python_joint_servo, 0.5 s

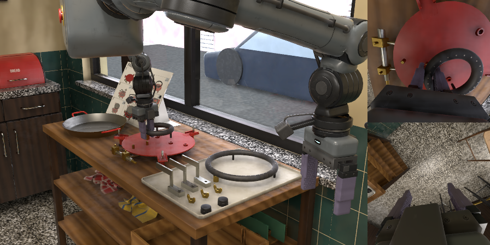R joints -33 91 16 108 -74 -5 108, 337 -519 1117, 0 0 -100, 0 -100 0, 94. L joints 59 85 -120 113 -28 -25 34, 211 455 931, 6 2 -100, 94 34 6, 25. Torso joints 647. Base. Camera -124 -1126 1484, 28 91 -30, 95 -30 -1
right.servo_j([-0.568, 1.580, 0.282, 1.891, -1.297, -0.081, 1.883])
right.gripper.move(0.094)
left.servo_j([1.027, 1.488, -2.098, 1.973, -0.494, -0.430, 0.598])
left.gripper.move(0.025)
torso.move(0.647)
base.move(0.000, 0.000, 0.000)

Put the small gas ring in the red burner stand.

right.servo_j([-0.569, 1.581, 0.282, 1.891, -1.295, -0.081, 1.884])
left.servo_j([1.005, 1.471, -2.108, 1.945, -0.443, -0.418, 0.564])
left.gripper.move(0.000)
